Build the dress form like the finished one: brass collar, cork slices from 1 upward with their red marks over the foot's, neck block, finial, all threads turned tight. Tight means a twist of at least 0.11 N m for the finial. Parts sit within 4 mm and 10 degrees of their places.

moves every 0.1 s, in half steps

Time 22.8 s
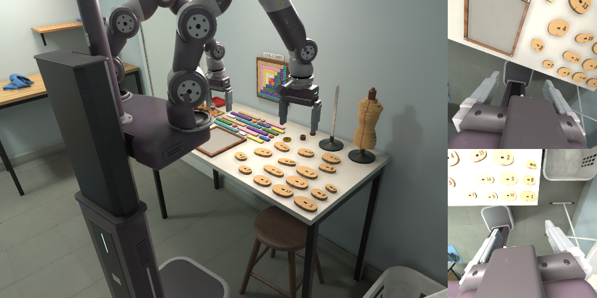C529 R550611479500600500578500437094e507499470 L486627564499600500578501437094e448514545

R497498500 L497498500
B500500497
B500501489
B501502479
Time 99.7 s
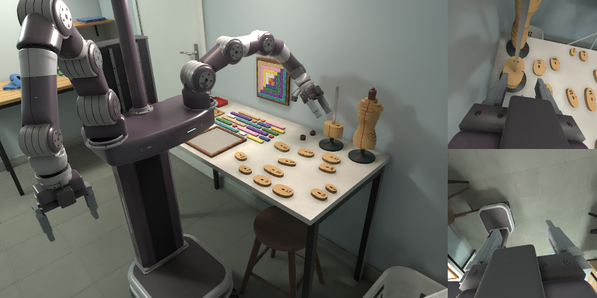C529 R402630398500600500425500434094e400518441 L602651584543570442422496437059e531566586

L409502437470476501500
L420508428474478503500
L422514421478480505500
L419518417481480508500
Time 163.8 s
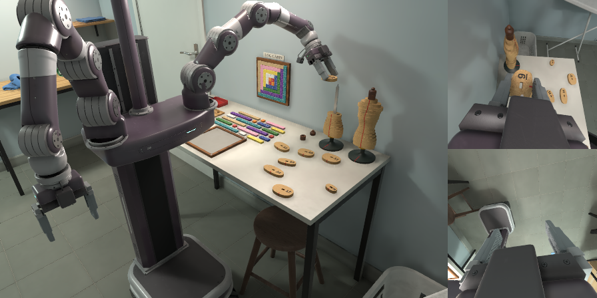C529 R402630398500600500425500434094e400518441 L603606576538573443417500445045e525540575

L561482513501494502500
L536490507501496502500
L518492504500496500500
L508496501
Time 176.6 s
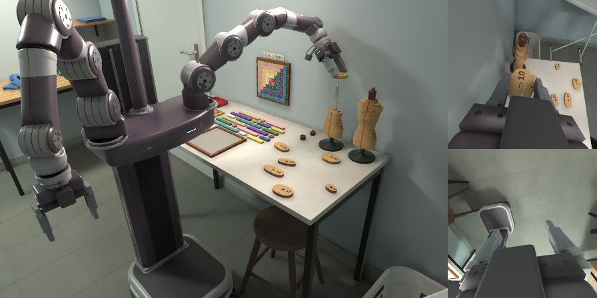C529 R402630398500600500425500434094e400518441 L613605579539574445419500441051e531548577

L497512500
L497512500
L497514500
L497512500
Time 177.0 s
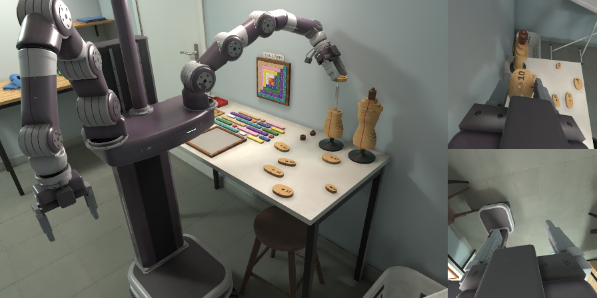C529 R402630398500600500425500434094e400518441 L613608579539574445419500442051e532549577

L499512498
L499512498
L497512500
L497512500
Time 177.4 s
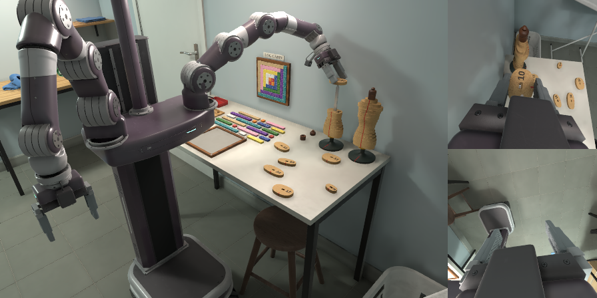C529 R402630398500600500425500434094e400518441 L613611578539574445419500442051e532550577

L498512501
L498512501
L497512500
L497510500
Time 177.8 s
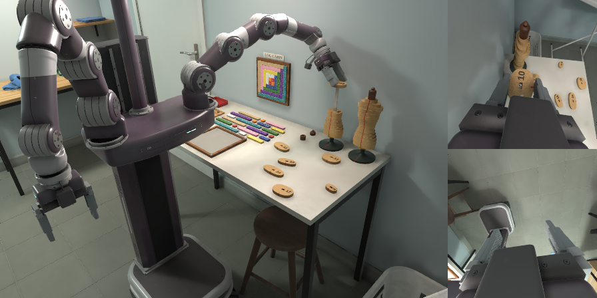C529 R402630398500600500425500434094e400518441 L613614579539574445419500442051e533551577

L497508500
L497508500501500502500
hold
hold
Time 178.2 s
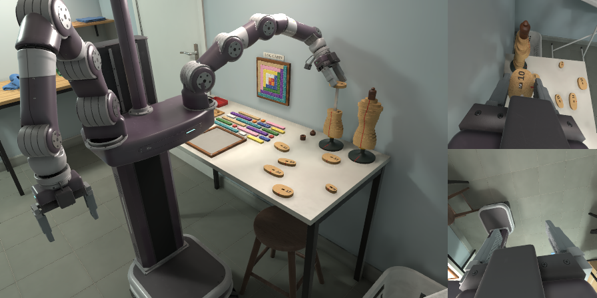C529 R402630398500600500425500434094e400518441 L613614579540574446419500441051e533552577

L497502500
L497496500
L499488498
L499486498
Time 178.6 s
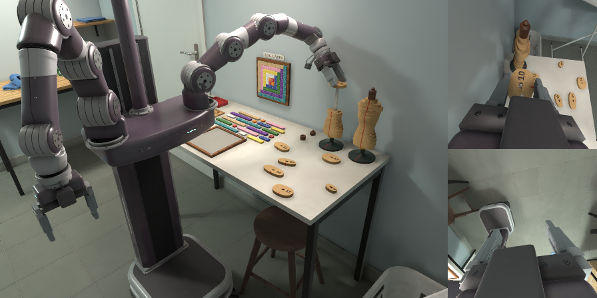C529 R402630398500600500425500434094e400518441 L613614579539575446419500441051e533551577

hold
hold
hold
L497498500
L494498499
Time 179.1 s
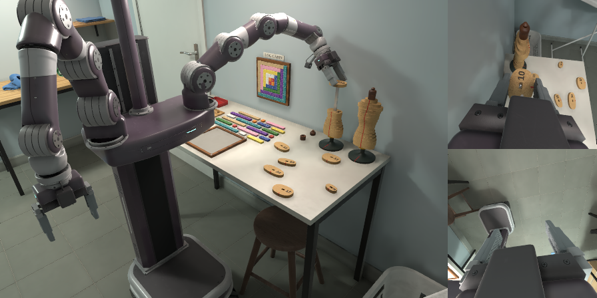C529 R402630398500600500425500434094e400518441 L613613579539574446419500441051e533551577

L494502499
L496506498
L497508500
L497508500
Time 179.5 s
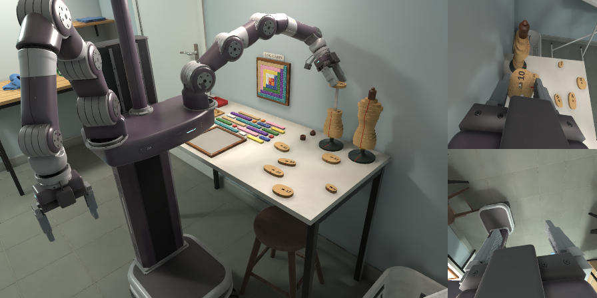C529 R402630398500600500425500434094e400518441 L613615578539574446419500441051e533551577

L497508500
hold
hold
L498502501
L498494501
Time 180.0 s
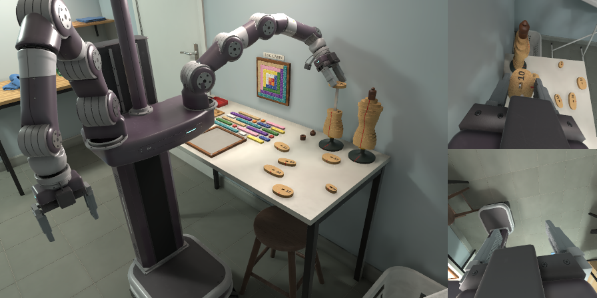C529 R402630398500600500425500434094e400518441 L613615578539574446419500441051e533551577

L497492500
L499490498
L497492500
L497494500
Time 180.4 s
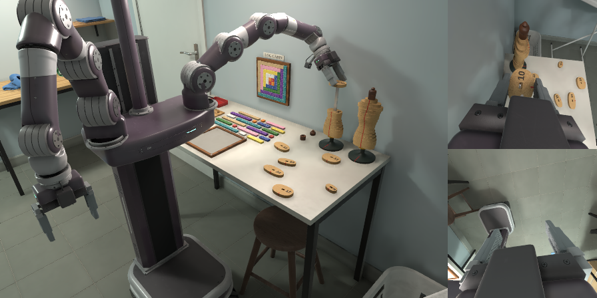C529 R402630398500600500425500434094e400518441 L613613579539575446419500441051e532551577

hold
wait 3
L497502500
L497508500
L497510500
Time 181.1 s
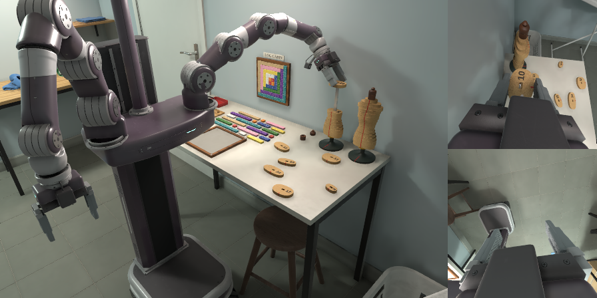C529 R402630398500600500425500434094e400518441 L613614578539574446419500441051e533551577

L498508501
L498504501
hold
L497498500
hold
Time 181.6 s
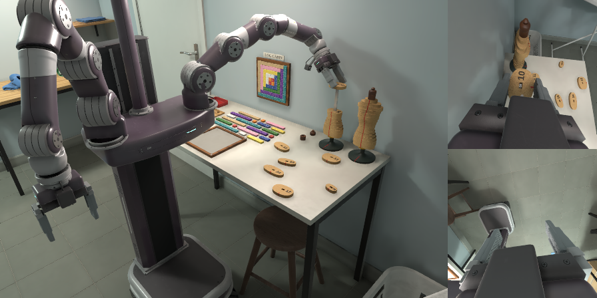C529 R402630398500600500425500434094e400518441 L613616579539574446419500441051e533552577

hold
L497498500
hold
L496498498
hold
L496498501
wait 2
L497518500
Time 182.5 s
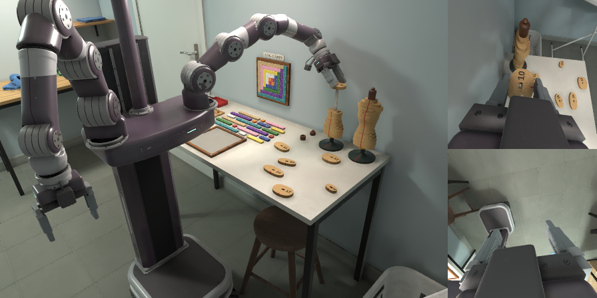C529 R402630398500600500425500434094e400518441 L613616578539574446419500442051e533551577

L497544500
L497572500
L497586500
L496584501
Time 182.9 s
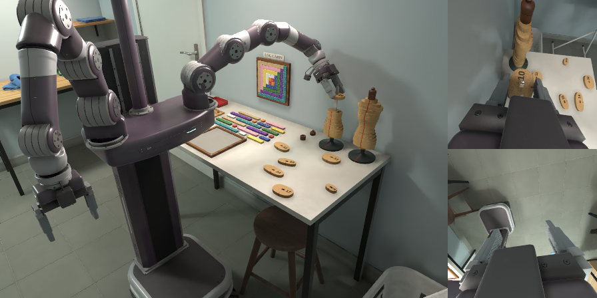C529 R402630398500600500425500434094e400518441 L613629578539574445419500442051e535558578

L496570501
L496548498
L494532499
L494518499
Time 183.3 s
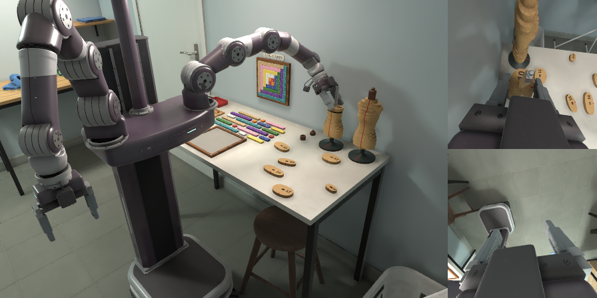C529 R402630398500600500425500434094e400518441 L613641578539574446419500442051e537565579

L496510498
L497502500
hold
hold
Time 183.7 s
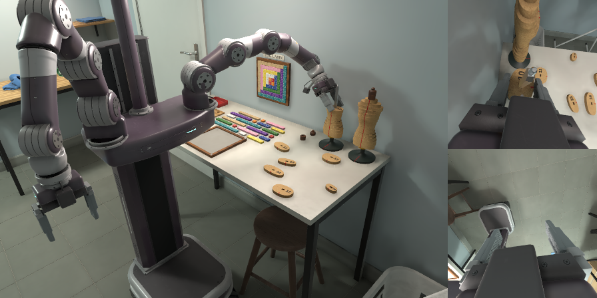C529 R402630398500600500425500434094e400518441 L613642578539574446419500442051e537566579

L497498500
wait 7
L497498500500500500510
L497498500500500500509
hold
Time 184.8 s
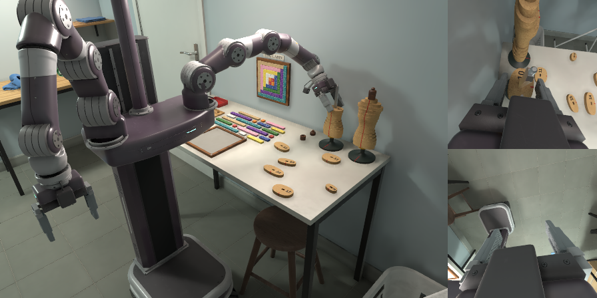C529 R402630398500600500425500434094e400518441 L612642578539574446419500442060e537566579

hold
L497492502
L487478513
L473462527500500500507
L449444535498498501500
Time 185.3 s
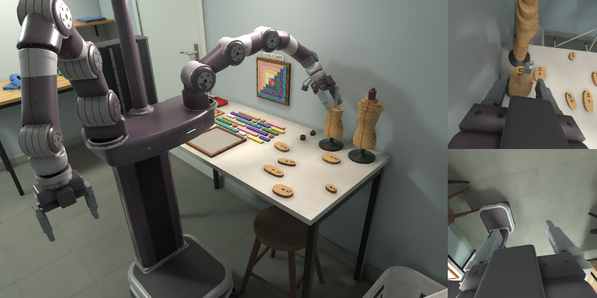C529 R402630398500600500425500434094e400518441 L610639581539574446419500441067e535563581

L426440526494498505500
L411466481489500509500
L411500436486502511500
L433534405486504508500
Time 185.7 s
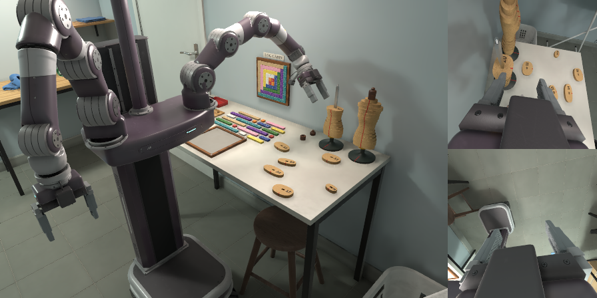C529 R402630398500600500425500434094e400518441 L596631580537573442420494441067e527548580

L461558396491506505500
L490580403
L512594419500500500500
L529606434506496498500
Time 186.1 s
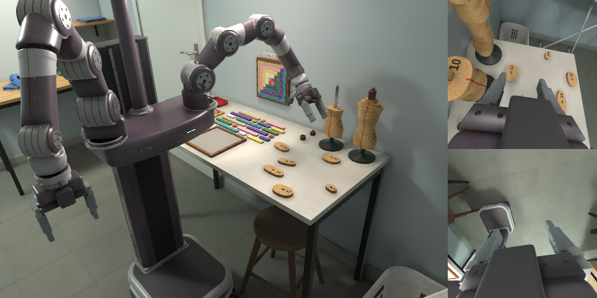C529 R402630398500600500425500434094e400518441 L591648558534571438419489443067e532553574

L536606446510494497500
L539594459511494494500
L539576472509494493500
L530552484508494494500
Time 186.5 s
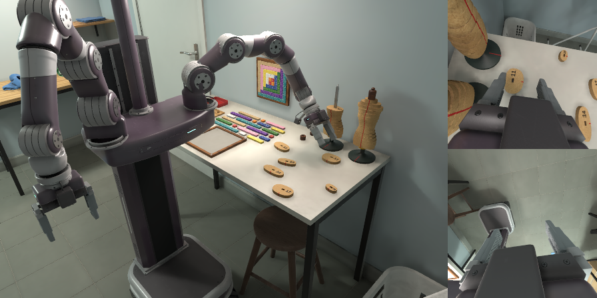C529 R402630398500600500425500434094e400518441 L598666549537573443420494440067e540568568

L521534491506496495500
L513520497505498496500
L509510498503498498500
L504504499502498496500
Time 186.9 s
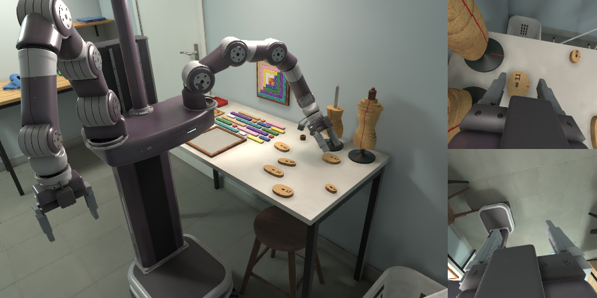C529 R402630398500600500425500434094e400518441 L602674548540575447421499438067e542573566

L503502500
hold
hold
L497498500
hold
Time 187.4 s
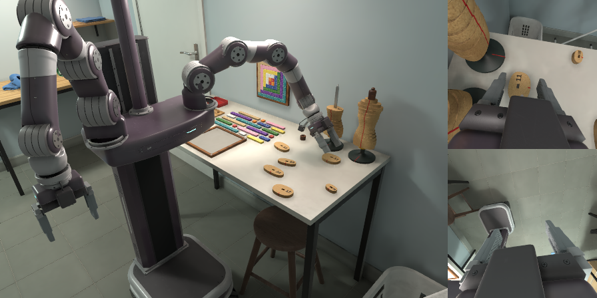C529 R402630398500600500425500434094e400518441 L603674547542574448422500438067e542574565

hold
L497500500
L499516498
L500532497500502500500
L499538498
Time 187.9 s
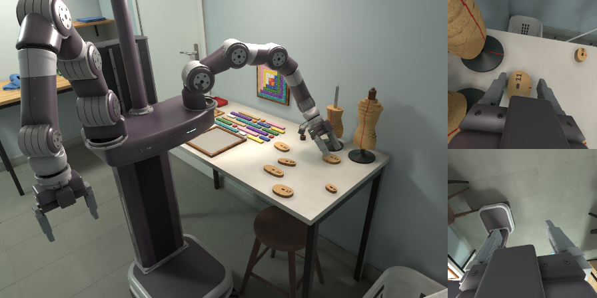C529 R402630398500600500425500434094e400518441 L603679547541574447421500439067e542577565

L498538501
L498530501
L498520501
L497512500
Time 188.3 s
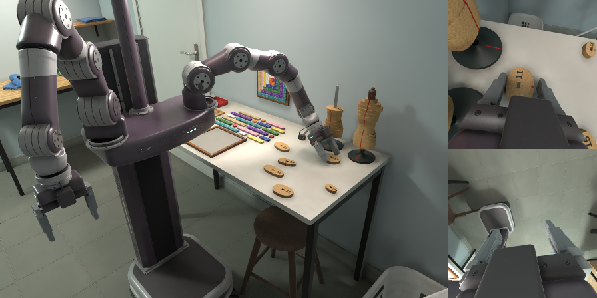C529 R402630398500600500425500434094e400518441 L603685547541574447421500439067e543584566

L500506500
L500502500
hold
hold
L497498500500500500481
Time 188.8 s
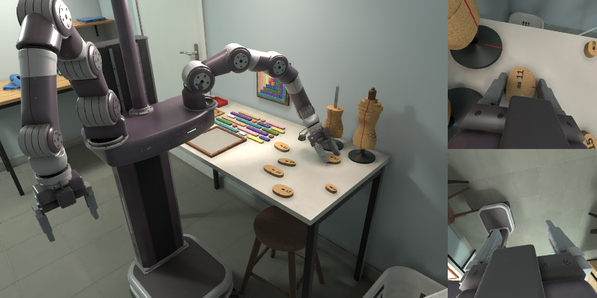C529 R402630398500600500425500434094e400518441 L604686547541574447421500439067e543585566

hold
hold
hold
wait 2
L498474501
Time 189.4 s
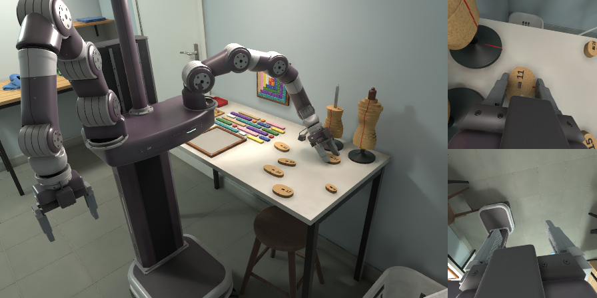C529 R402630398500600500425500434094e400518441 L603686547541574447421500439058e543585565

L496448501
L490414497498500501500
L483392495495500504500
L478378497491498507500
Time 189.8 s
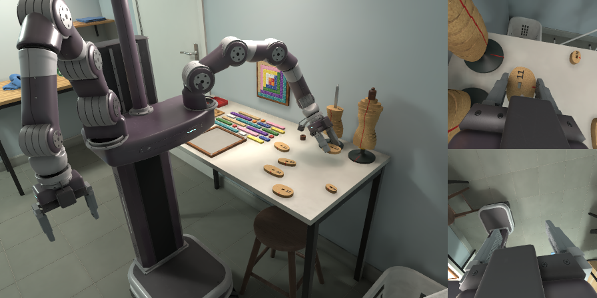C529 R402630398500600500425500434094e400518441 L602671547541574447422499438058e541570565

L477372503488498507500
L485372517488502502500
L499372531490504497500
L507374538492504496500
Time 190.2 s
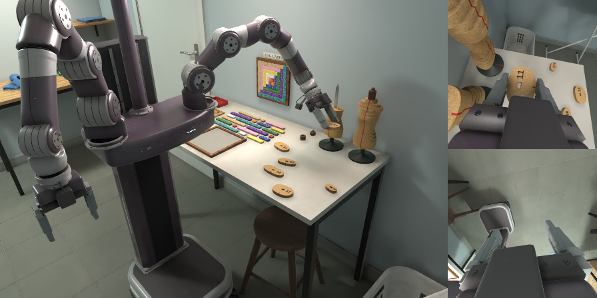C529 R402630398500600500425500434094e400518441 L599647549540571442422493437058e534551567

L510376541495506497500
L512376544498506494500
L514380550501506494500
L520388558505506496500
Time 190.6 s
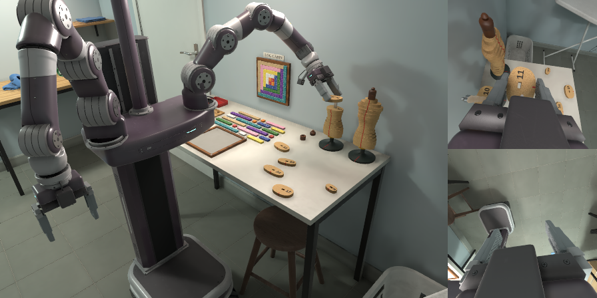C529 R402630398500600500425500434094e400518441 L602619560541568439420495441058e527540569

L527402566509506495500
L535432569512502498500
L537464563510500503500
L528486544507498502500
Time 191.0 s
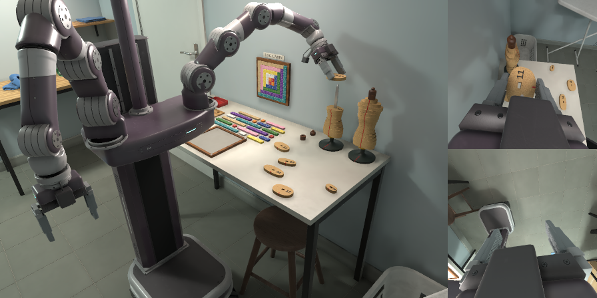C529 R402630398500600500425500434094e400518441 L609604574539573443418499443058e529542574

L517496528
L508498514503498500500
L503498508
L502498503502500499500
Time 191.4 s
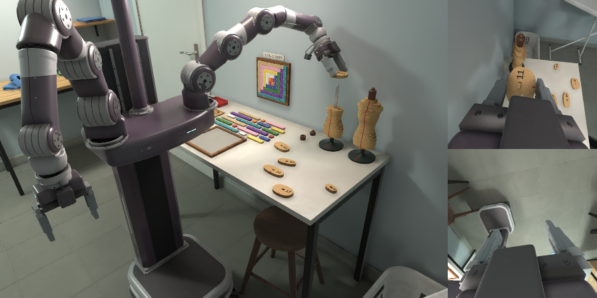C529 R402630398500600500425500434094e400518441 L612604578539574445419499442058e531546576

hold
L498496501
hold
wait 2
L497504500
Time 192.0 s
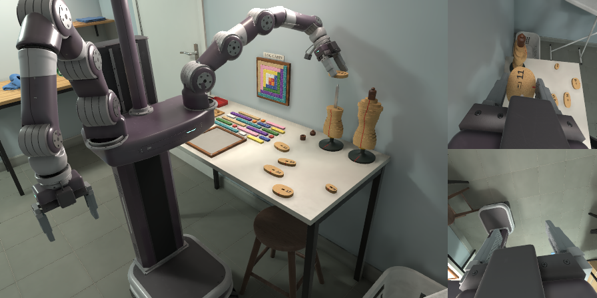C529 R402630398500600500425500434094e400518441 L612604578539574446419500442058e531546576

L497510500
L497514500500498500500
L498514501
L497512500
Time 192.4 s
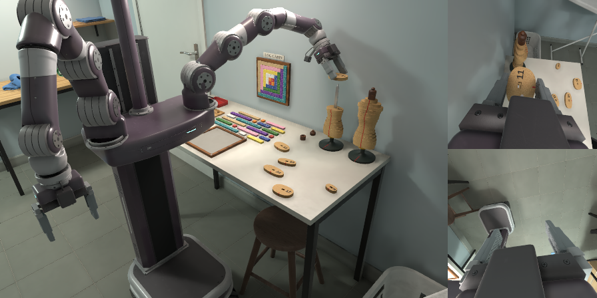C529 R402630398500600500425500434094e400518441 L612606578540574446419500441058e531547576

L497512500
L497512500
L497514500
L499512498
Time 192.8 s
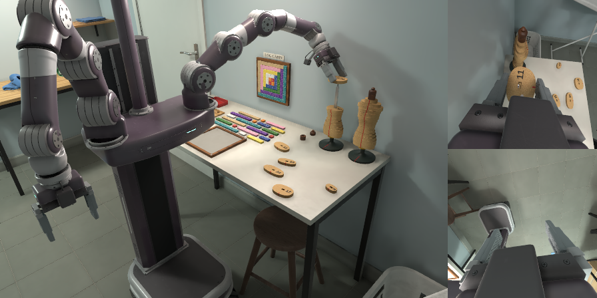C529 R402630398500600500425500434094e400518441 L612610578539574446419500441058e531548576

L500512500
L498512501
L497514500
L497514500
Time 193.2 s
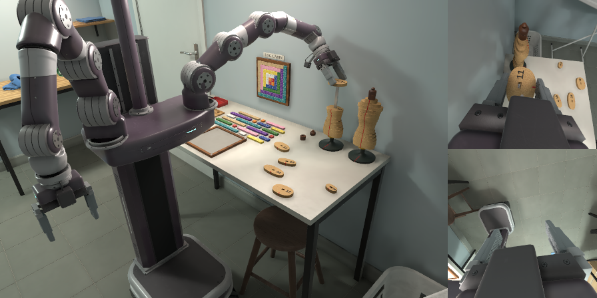C529 R402630398500600500425500434094e400518441 L612613578540574446419500441058e532550577

L497512500
L497510500
L497508500
hold
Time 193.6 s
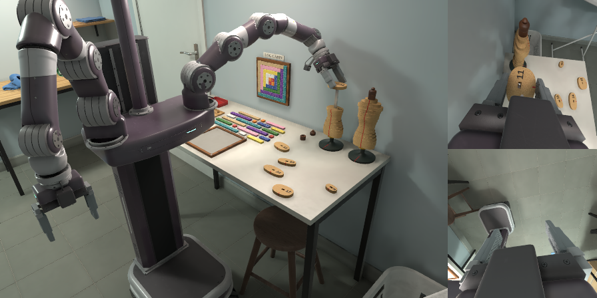C529 R402630398500600500425500434094e400518441 L612616578540574446419500441058e532551577

hold
hold
L497516500
L497538500
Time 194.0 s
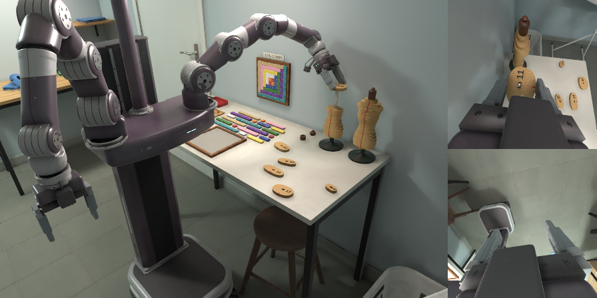C529 R402630398500600500425500434094e400518441 L612617578540574446419500441058e533551577

L498564501
L497580500
L497574500
L497558500
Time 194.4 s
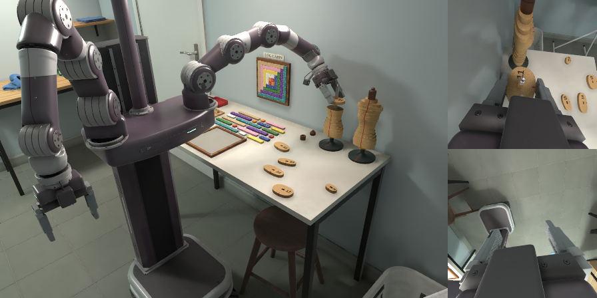C529 R402630398500600500425500434094e400518441 L612634578539574446419500441058e535559578

L497538500
L497524500
L497514500
L497508500
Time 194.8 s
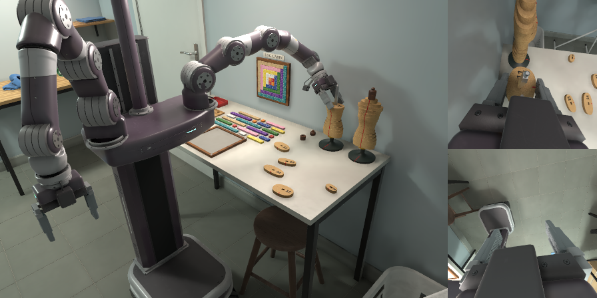C529 R402630398500600500425500434094e400518441 L612639578540574446419500441058e536563579

hold
hold
L498498501500500500510
L498498501500500500509
hold
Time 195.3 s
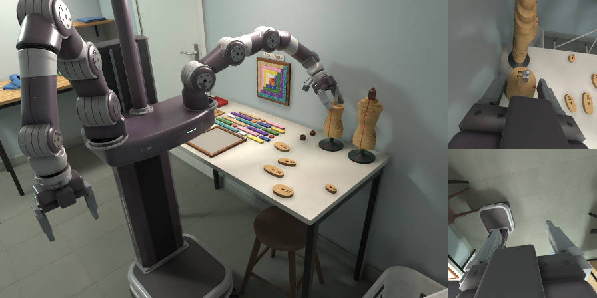C529 R402630398500600500425500434094e400518441 L612640578539574446419500441067e536563579

L497498500
L492488506
L484472518
L467452529497496500500
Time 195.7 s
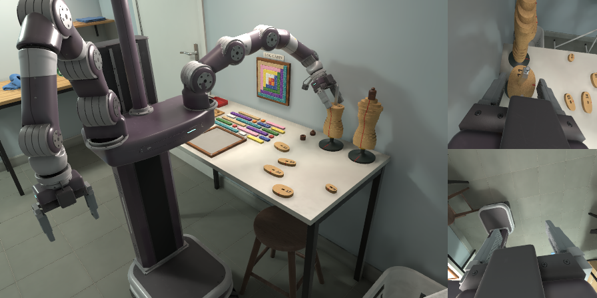C529 R402630398500600500425500434094e400518441 L611637580540574446419500441067e535561580

L445438534490490500500
L427446514480482498497
L421474478470474498500
L427500446467472500500
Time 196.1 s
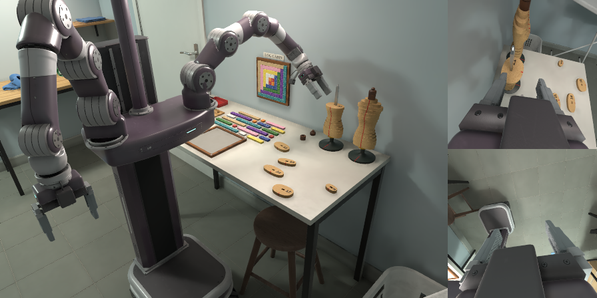C529 R402630398500600500425500434094e400518441 L598628582548566443428493431064e525548582

L437514427468472502500
L440524415471474505500
L438532406472476507500
L437538402475476510500
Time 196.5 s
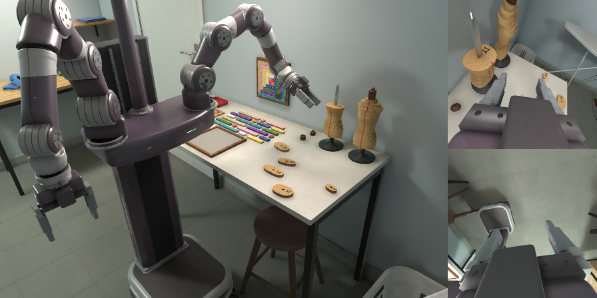C529 R402630398500600500425500434094e400518441 L587631567558556441441478422064e520542577

L437546402478478515500
L437552402485482517500
L437556402491486515500
L440560402500492513500
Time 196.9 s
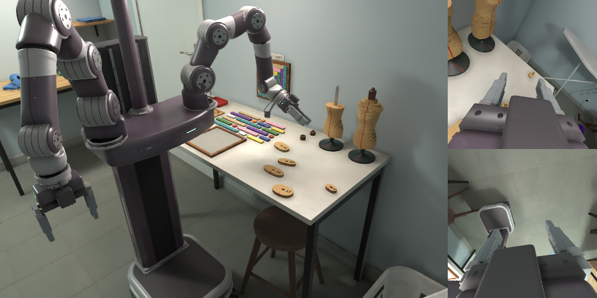C529 R402630398500600500425500434094e400518441 L573643543562554443458462418064e522544569

L440562402506498511500
L439562403513504507500
L437562404519510505500
L438562406526518500500
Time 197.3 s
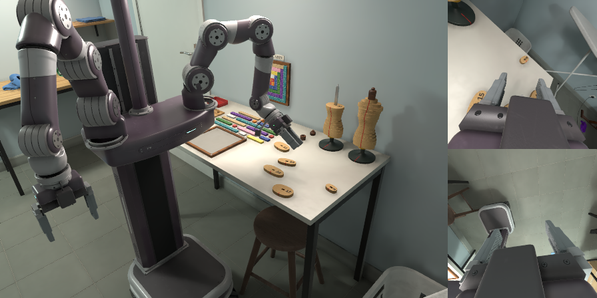C529 R402630398500600500425500434094e400518441 L560657522558563448459467415064e528551552

L438562406530524496500
L442556414532528492500
L449548426531528491500
L460538443524526491500
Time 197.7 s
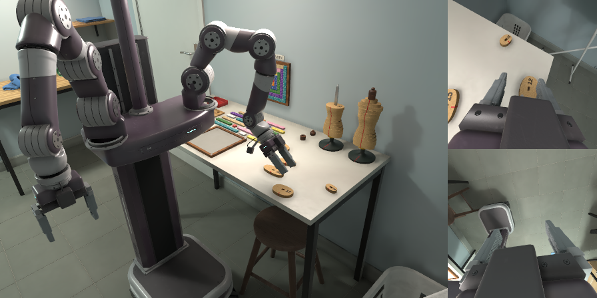C529 R402630398500600500425500434094e400518441 L549669503551572453442489420064e528559528

L472526461516520495500
L483514475511512494500
L489508486506508495500
L494504492503506498500
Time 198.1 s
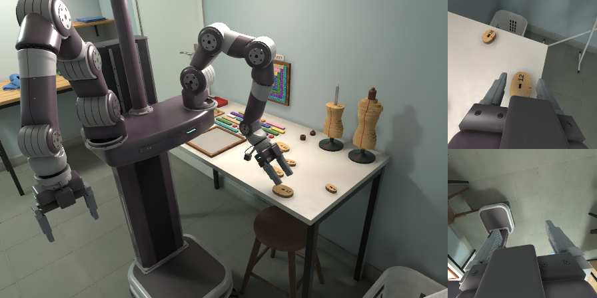C529 R402630398500600500425500434094e400518441 L544674496549574454433499426064e525562519

L496502495
L498500497502502499500
hold
L498498501500500500500
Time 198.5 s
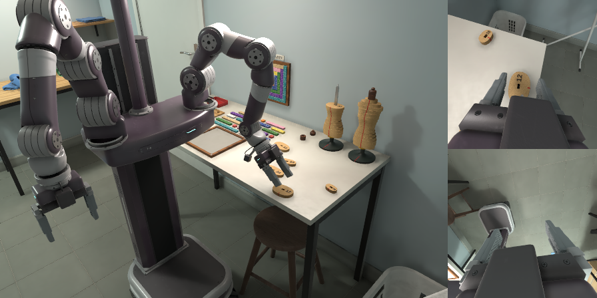C529 R402630398500600500425500434094e400518441 L544674495549574454432500427064e525563518

hold
hold
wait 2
L501500504
hold
